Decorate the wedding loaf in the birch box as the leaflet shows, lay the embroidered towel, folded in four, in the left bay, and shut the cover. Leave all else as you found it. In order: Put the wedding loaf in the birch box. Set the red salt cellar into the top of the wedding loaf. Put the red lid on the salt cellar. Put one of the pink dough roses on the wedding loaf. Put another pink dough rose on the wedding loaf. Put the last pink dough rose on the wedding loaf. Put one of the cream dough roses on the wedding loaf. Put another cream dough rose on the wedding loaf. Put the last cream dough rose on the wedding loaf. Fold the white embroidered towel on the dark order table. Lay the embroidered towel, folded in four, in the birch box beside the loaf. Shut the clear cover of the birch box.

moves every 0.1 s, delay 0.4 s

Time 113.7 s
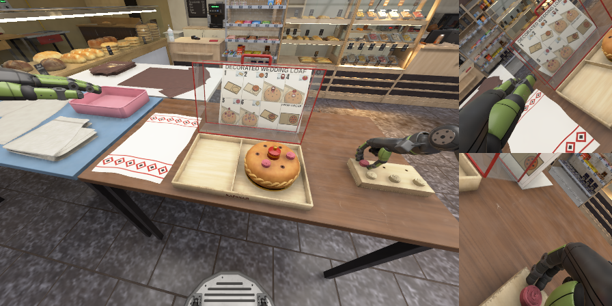C544 R631609345500600500481500598028t515525624i524568625m506569626r490540566l479539559e635562247 L419546311508598515451517414029t555396574i527356596m504347602r482355597l460375583e369553238

R495470501500499500500r500501498
R488465503500496500500
R480459506500492500500e497495516
R467461507500487500500
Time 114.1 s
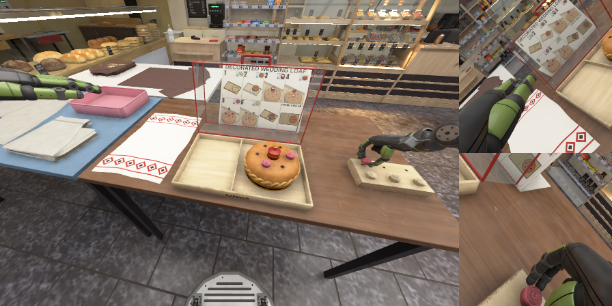C544 R631605345500600500481500598026t515526624i524567624m506567625r490540562l479539556e635561247 L419546311508598515451517414029t555396574i527356596m504347602r482355597l460375583e369553238

R455467507500483500500
R447476506500481500500t500503499
R445481506500482500500
R443487506500484500500m500497499
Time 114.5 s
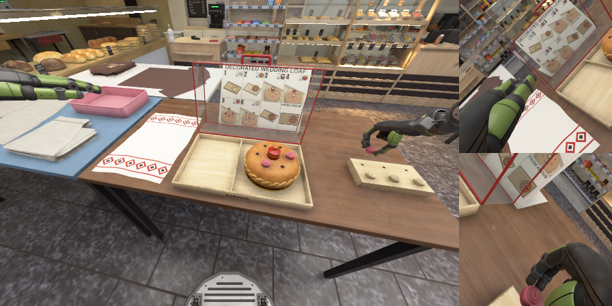C544 R627591346500600500475500597025t515527624i524566624m506567625r491541560l479540554e634560251 L419546311508598515451517415029t555396574i527356596m504347602r482355597l460375583e369553238

R442493506500486500500
R442497506500488500500e486500528
R442499506500489500500e485499527
R442501506500489501500
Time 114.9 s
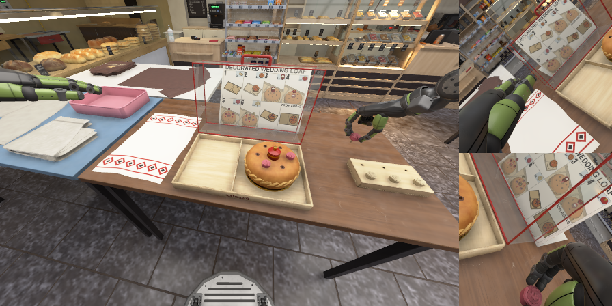C544 R606580349500600501451500587025t515527624i524566624m506567625r491541560l479540554e631560261 L419547311508598515451517414029t555396574i527356596m504347602r482355597l460375583e369553237

R442501506500489501500
R443500506500490500500
R444500506500490500500
R450501505500491501500
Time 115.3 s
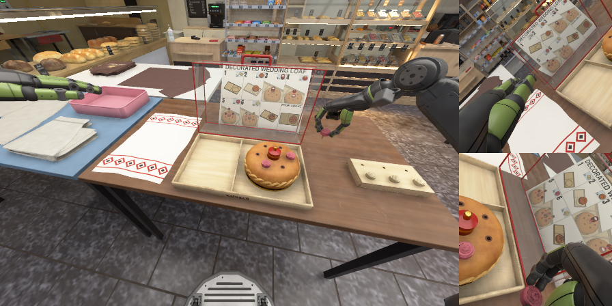C544 R584578352501600500437500578024t515527624i524566624m507567625r491541560l479540554e625561273 L419547311508598515451517414029t555396574i527356596m504347602r482355597l460375583e369553237

R458503504500493501500
R469508503500496500500
R477512503501498500500e489503509
R484514503
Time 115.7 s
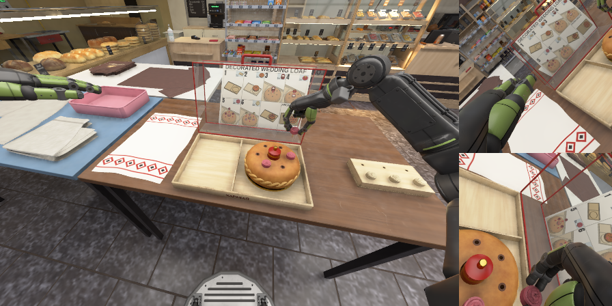C544 R556578355501600500424501565024t515527624i524566624m507567625r491541560l479540554e615562286 L419546311508598515451517414029t555396574i527356596m504347602r482355597l460375583e369553237

R489513502
R495508500
hold
R501499499
